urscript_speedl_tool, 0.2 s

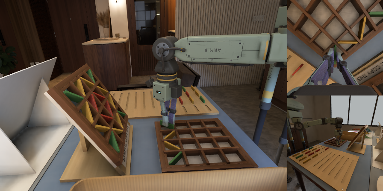R 65 312 518, 0 100 0, -69 0 -72, 6. Base. Camera 354, -2 38 92, 100 5 0

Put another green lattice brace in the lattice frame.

speedl(in_tool([0.000, 0.000, 0.016, 0.00, 0.00, 0.00]), a=5)
rq_move(255)
set_base([0.000, 0.000, 0.00])
